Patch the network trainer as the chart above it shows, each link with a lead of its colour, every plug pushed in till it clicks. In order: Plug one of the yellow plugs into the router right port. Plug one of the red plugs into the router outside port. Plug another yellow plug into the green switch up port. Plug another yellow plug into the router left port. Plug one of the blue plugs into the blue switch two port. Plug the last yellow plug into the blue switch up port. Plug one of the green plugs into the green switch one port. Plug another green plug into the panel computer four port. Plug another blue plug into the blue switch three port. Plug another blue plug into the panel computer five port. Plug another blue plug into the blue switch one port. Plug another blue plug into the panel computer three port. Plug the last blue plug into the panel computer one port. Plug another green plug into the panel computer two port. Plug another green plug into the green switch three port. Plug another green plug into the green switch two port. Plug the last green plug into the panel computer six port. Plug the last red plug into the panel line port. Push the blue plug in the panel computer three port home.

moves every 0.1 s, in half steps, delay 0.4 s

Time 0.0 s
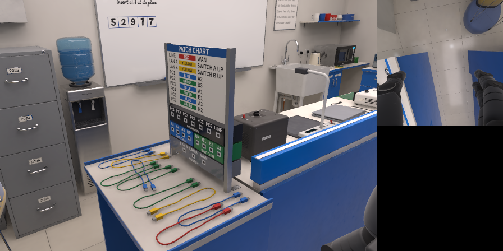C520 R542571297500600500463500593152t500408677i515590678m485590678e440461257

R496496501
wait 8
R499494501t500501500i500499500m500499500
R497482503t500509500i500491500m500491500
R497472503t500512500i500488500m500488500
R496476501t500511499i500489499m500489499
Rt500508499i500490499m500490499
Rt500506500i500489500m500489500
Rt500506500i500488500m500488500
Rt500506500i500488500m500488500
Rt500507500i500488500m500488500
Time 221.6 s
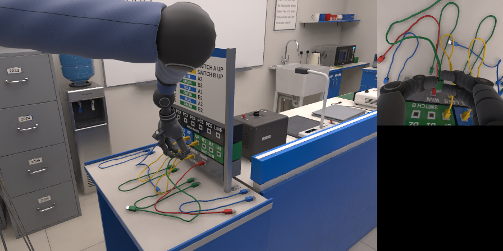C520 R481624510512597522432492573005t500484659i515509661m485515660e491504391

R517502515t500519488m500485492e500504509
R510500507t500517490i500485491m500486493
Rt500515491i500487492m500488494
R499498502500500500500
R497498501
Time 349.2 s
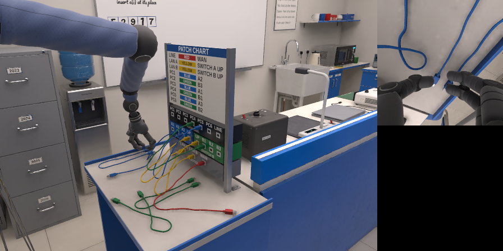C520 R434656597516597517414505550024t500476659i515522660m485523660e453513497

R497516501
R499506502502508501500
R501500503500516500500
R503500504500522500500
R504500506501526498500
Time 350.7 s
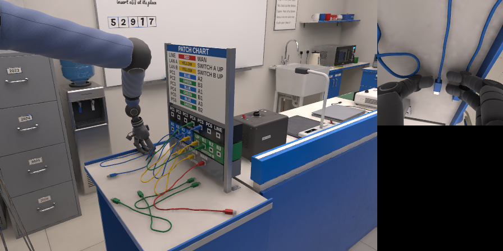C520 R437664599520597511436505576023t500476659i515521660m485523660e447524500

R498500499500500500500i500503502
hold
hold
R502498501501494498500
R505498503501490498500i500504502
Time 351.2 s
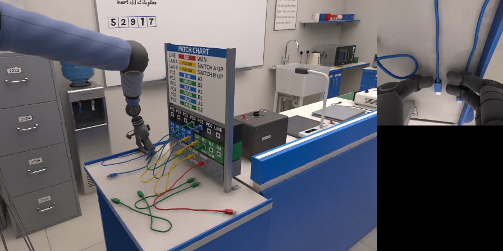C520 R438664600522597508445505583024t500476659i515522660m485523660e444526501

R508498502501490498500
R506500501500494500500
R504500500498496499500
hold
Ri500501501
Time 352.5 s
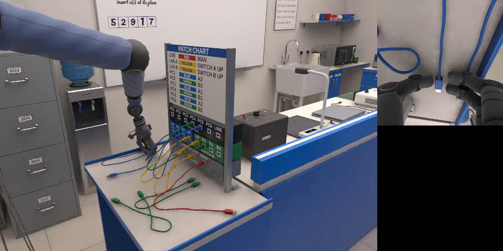C520 R440664600521597510440505579025t500476659i515524660m485523660e445525501

Rt500503500i500495500m500495500
Rt500498499i500495500m500500499
Ri500495500m500501499
R498500499i500495500
Ri500495500
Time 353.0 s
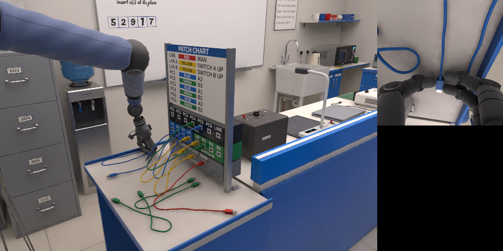C520 R440664600521597509439505579012t500481659i515516660m485516661e445525501

Rt500502500i500501500
R498500499t500506498i500498498m500496498
Rt500511495i500494496m500492496
Rt500513493i500491495m500490495
Rt500512494
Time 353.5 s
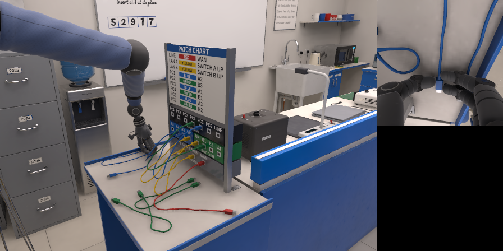C520 R440664600521597509439506579011t500479658i515509660m485516660e445525501

R497500501
hold
hold
hold
hold
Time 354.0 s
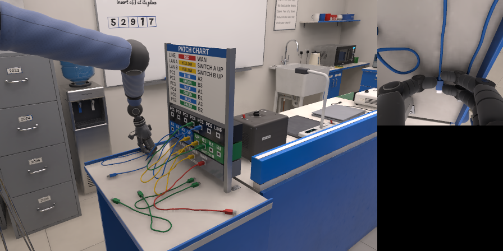C520 R440664600521597509439506579007t500483657i515510659m485515659e445525501

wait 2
R496490498t500516491i500487493m500486493
R495480497t500517490i500486492
R493464496t500516491i500486492
R490448493t500513493i500488494m500488495
R486430489
R480418481500500500500t500514492i500487493m500487494e526452488
R477410473t500516490i500485491m500486492e531444482
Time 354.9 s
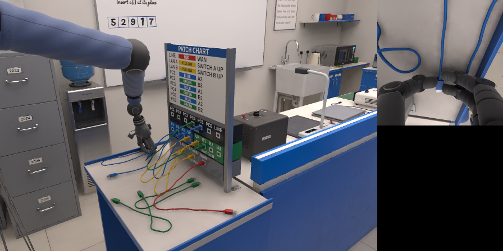C520 R440662600521597509439506579006t500483658i515510660m485515660e446524501

R475402465t500518489i500484490m500484491e536438475
R470402456500500500500t500519488i500483490e539440470
R468404451502502501500m500483491e535448468
R468408447e535446466
R469412440e527414476
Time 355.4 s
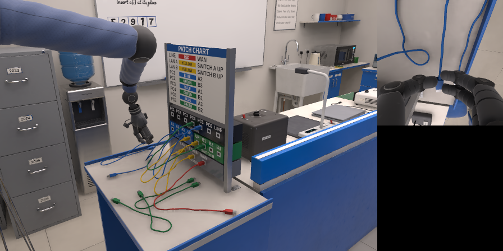C520 R436644596522597510439505579006t500483658i515510661m485514660e454512497

R467418435499500502500
R469418431501502503500e519396474
R468426424501502503500e521402466
R469426422501502503500e522424460
R469434418
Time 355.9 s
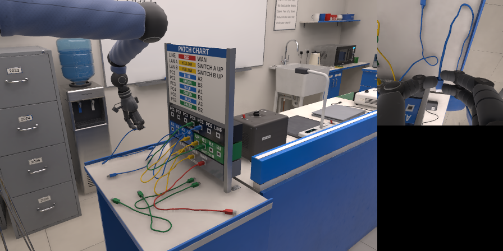C520 R429620582521597513440503580006t500483659i515509661m485514661e464494488

R470436416501502503500e525452450
R471438413501502503500e517422451
R470442410501502503500e513418451
R470448405501500503500e516442445
R471456404501500503500e524464438
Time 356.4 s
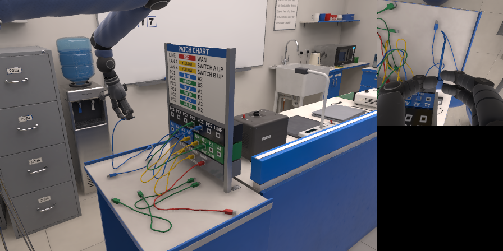C520 R421600562520597515441500581006t500483659i515509661m485514661e470472477

R477462402501502503500e525474434
R482478404501502503500e524484438
R498512430501502503500
R517546466501502503500
R532566516501502503500t500519489
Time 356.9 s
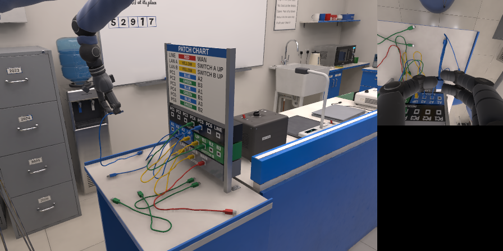C520 R414585537519596518441496581006t500483659i515509661m485514661e474455464

R543564554t500515491i500486491m500486492
R546558574502500501500e507556504
R545554580504500502500t500517489i500484490m500485491e508554502
R546550578504502500500t500519488i500483489m500483490e507560504
R550546580504502500500t500520487i500482488m500482490e507566499
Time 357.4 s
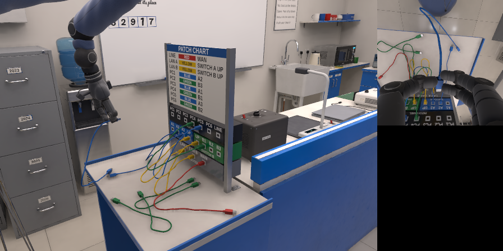C520 R417591524517596520443493582006t500483659i515509662m485514661e481461452

R552546581e503562504
R554542580504500500500e498550513
R556540581504500500500e495538515
R559540580504500500500e494538522
R563536580e490536524
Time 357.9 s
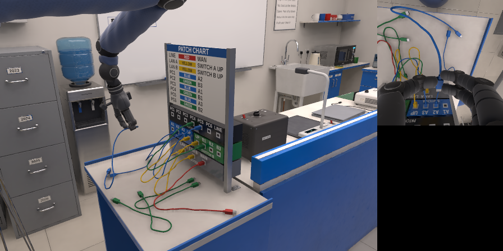C520 R430606545516596521444491582006t500484659i515509662m485514661e482476455

R564534574e490532526
R561528566e488528525
R553522555e489522523
R543516539
R530512526
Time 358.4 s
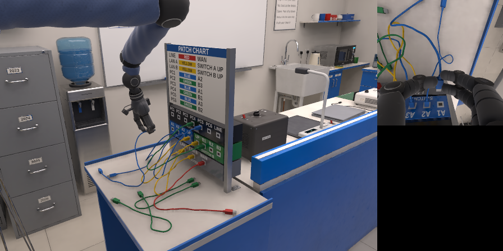C520 R446619566515596523444490582006t500484659i515509662m485514661e479486462

R516504517
R509502509t500517489i500484490m500485491
Rt500515492i500486492m500487493
R499498502
hold
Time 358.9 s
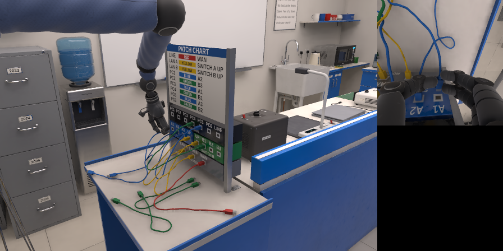C520 R461625579515596523444489582006t500484659i515509662m485514661e477491467

hold
hold
hold
hold
hold
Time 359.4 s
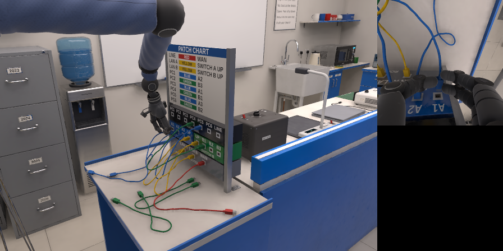C520 R462626580516596524444489582006t500484659i515510662m485514661e476492468

hold
hold
hold
hold
hold
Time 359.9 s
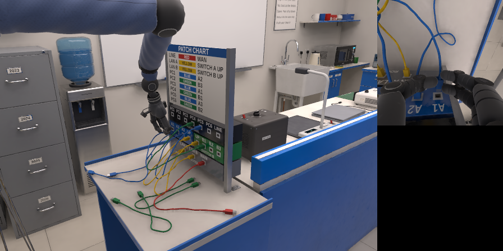C520 R462626580516596524444489582006t500484660i515510662m485514661e476492468

hold
hold
hold
hold
hold
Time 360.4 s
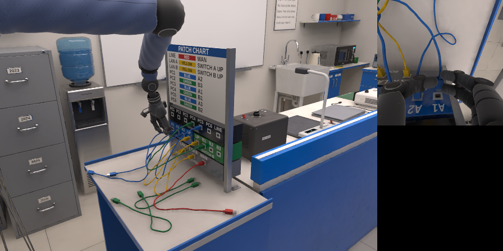C520 R462626580516596524444489582006t500484660i515510662m485514661e476492468

hold
hold
hold
hold
hold
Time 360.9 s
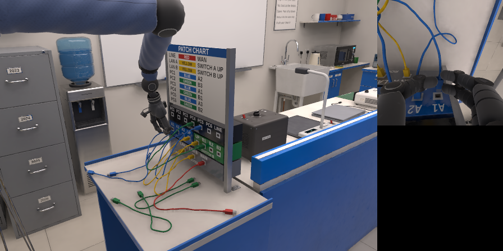C520 R462626580516596524444489582006t500484660i515510662m485514661e476492468

R499494502497500501500
R503492504495500502500
R506490505490500502500
R506490505490500502500
R505492507493500501500
R504494506496500500500
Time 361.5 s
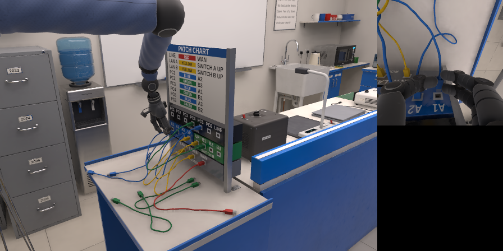C520 R462625580515596523444489582006t500484660i515510662m485514661e476492468

R505498504
R505502504
R505504504
R504502506t500516490i500485490m500485492
R505502507t500518488i500483489m500484491
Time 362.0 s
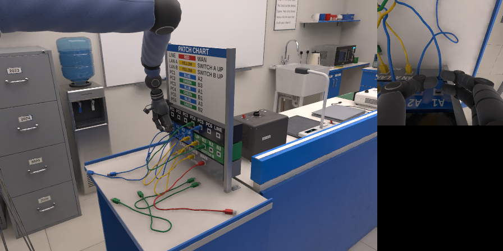C520 R464624582514598517444494583006t500484660i515510662m485514661e474490472

R508500506t500520487i500482488m500483490
Ri500481488m500482490
R507500508
hold
hold
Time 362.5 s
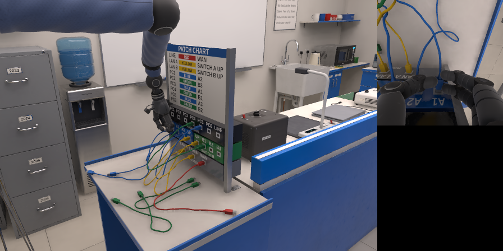C520 R465624582514598516444494583006t500483660i515510662m485514661e473491473

hold
hold
R505498504502500501500
R502498501505500503500
R502498501
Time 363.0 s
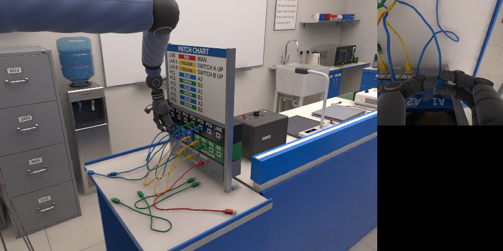C520 R465624582514598516444494583006t500483660i515509662m485514661e473491473

hold
R503496504
R506496505
R508496506
R510498507
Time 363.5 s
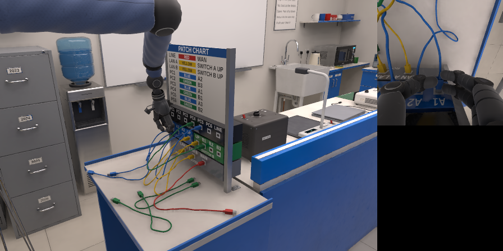C520 R465624582513597519444492582006t500484660i515509663m485514661e475492471

R508498506
hold
hold
hold
hold
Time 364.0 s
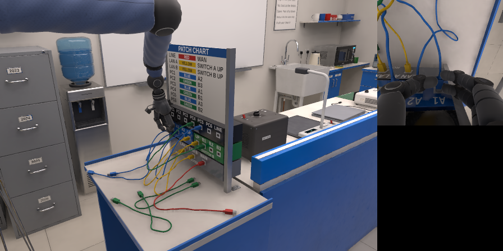C520 R466624582513597519444492582005t500484660i515509663m485514661e475492471

hold
hold
hold
hold
hold
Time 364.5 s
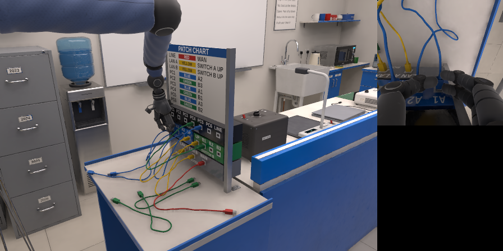C520 R466624583513597518444492583005t500484660i515509662m485514661e474491471

hold
hold
hold
hold
hold
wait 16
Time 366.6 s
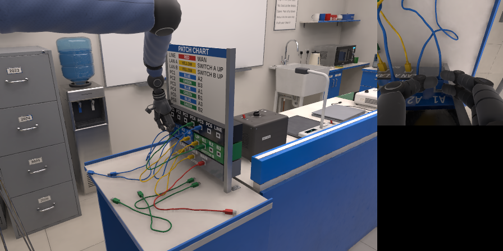C520 R466624583513597518444492583005t500484660i515509663m485514661e474491471

hold
hold
hold
hold
hold
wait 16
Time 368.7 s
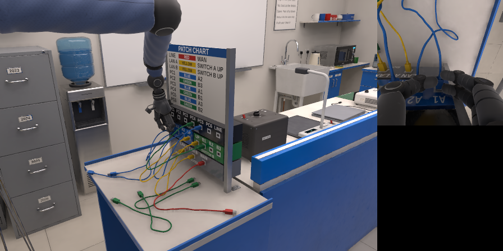C520 R466624583513597518444492583005t500484660i515509663m485514661e474491472

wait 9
R506500505
R510500507
R514500509e496502507
R517500511
R520500514
R522500515
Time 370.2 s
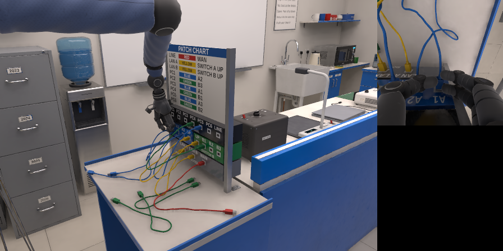C520 R466624583513597518444492583005t500484660i515509662m485514661e474491472

R521502512
hold
hold
R521500512
R522500515
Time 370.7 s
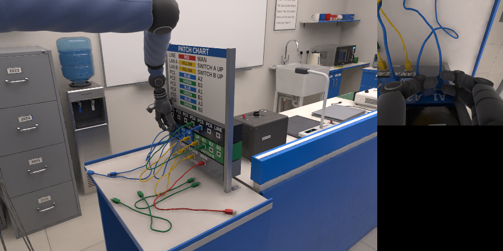C520 R467624583513598517444492583005t500484660i515509663m485514661e473491473

hold
R514502511
R508502506
R500502500
R493502496
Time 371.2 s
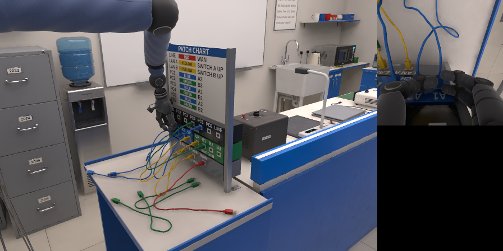C520 R468624584513598517444493583005t500484659i515510663m485514661e473491474

R487502494
R491502496
R496502500
R497502501
hold
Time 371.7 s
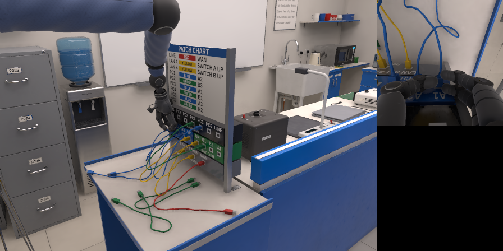C520 R468624584514597518444493582005t500484659i515510664m485514662e474491473

hold
hold
hold
hold
hold
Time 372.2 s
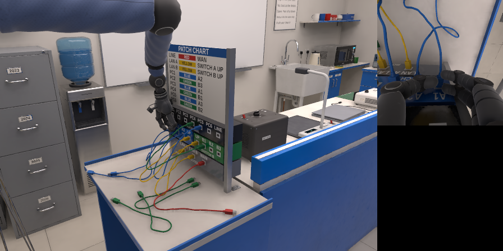C520 R468624584513597518444492582005t500484659i515510664m485514662e474491472

hold
hold
hold
hold
hold
hold
R497502501
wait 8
R497498501500500500500
hold
hold
hold
R497496501500500500500
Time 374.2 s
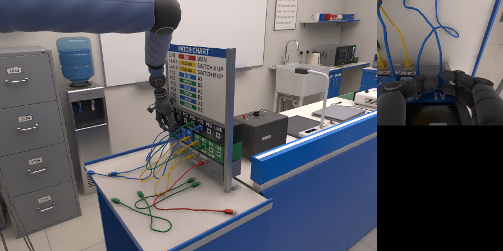C520 R468624584513597518444492582005t500484659i515510664m485514662e474491472

hold
hold
hold
Rt500520487m500481489
Rt500517488i500484488m500484490
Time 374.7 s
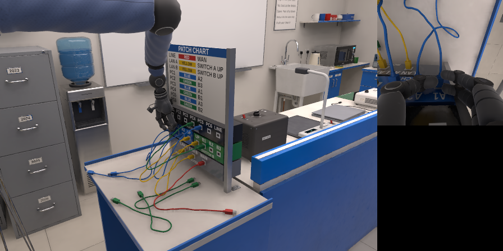C520 R468624584513598517444493582005t500484659i515510664m485514662e474491473

Rt500507495i500496493m500494494
Rt500496499i500509497m500505498
Rt500492500i500512497m500508498
Rt500490500i500513499m500509499
R496498498t500494500i500506499m500508500
Rt500499500i500502500
hold
Rm500499501
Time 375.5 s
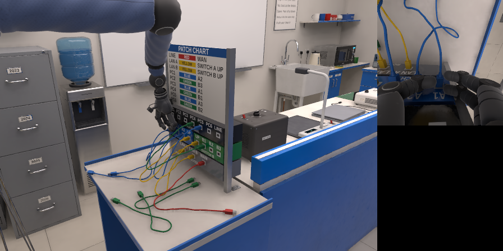C520 R468623584513598518444493582017t500479658i515519660m485519659e474491472

Rm500498500
R496500500
R490500497502500501500
R478496489m500499500
R467488482t500500501
R449482473500498500500
R433478465500492500500
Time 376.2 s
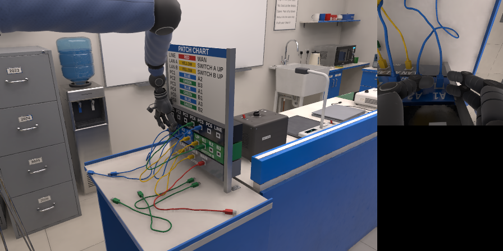C520 R468623584513598518444493582024t500476658i515523660m485524660e474491472

R421482461498478499500e507480490
R415486461494462499500e500472500
R412492461492448498500
R416498466492440498500
R422502469492438498500
